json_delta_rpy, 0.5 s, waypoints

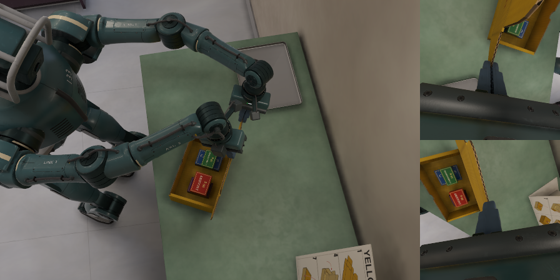R 620 5 1087, 26 0 -96, 96 0 26, 0. L 612 164 988, -10 -21 -97, -99 -9 12, 2. Base. Camera 710 -394 2215, -13 35 -93, 95 31 -2

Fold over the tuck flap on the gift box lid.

{"right": {"position": {"x": -42.4, "y": -0.3, "z": -22.2}, "rotation": {"roll": -0.4, "pitch": -2.3, "yaw": 0.3}}, "left": {"position": {"x": 0.3, "y": 0.0, "z": 0.0}, "rotation": {"roll": 0.0, "pitch": 0.1, "yaw": 0.0}, "grip": 0.00}}
